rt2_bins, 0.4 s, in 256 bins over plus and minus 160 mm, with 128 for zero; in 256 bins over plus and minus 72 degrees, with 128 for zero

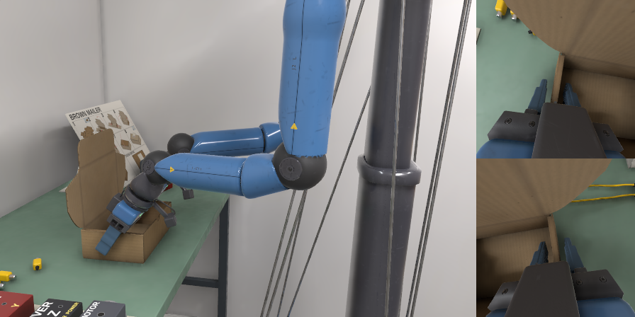R 505 -88 41, 55 -1 -84, 3 -100 3, 35. L 497 127 41, 55 4 -84, 3 -100 -3, 35. Base. Camera 73 984 478, 14 -96 -24, -99 -15 3

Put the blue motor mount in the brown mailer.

0 98 111 184 129 145 128 159 97 142 184 126 145 129 161 128 128 128
